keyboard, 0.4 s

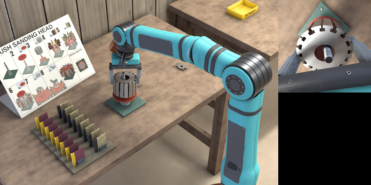R -88 1101 1359, -6 100 -8, -99 -7 -8, 99. Camera 2025, -2 65 76, 100 3 0

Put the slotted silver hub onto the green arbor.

> a3 f3 s4 i1 l1 x10
